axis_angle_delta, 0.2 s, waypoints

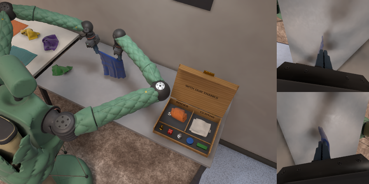R 763 -205 1079, 0 0 -100, -99 -11 0, 2. L 757 -16 1073, 0 -29 -96, 100 -1 0, 2. Base. Camera -353 -814 2258, 58 23 -78, 42 -91 4

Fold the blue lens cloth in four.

right position: 0.9 0.0 -0.1; rotation: 0.01 0.01 1.00 9.5; gripper: 0.0
left position: 1.0 -0.1 -0.1; rotation: -0.23 -0.60 0.77 0.1; gripper: 0.0
base: 0.0 0.0 0.0
